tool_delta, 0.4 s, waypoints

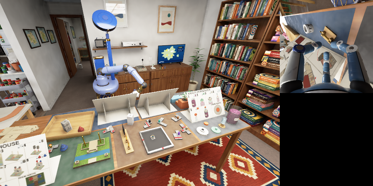R -132 737 1191, -68 72 -17, 73 62 -29, 29, tips 0 -23 146, 19 11 146, -19 11 146. Base. Camera 801, -1 47 88, 100 2 0

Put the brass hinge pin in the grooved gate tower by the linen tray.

R507516525500501500491t500505499i493496498m507496498 B500500500
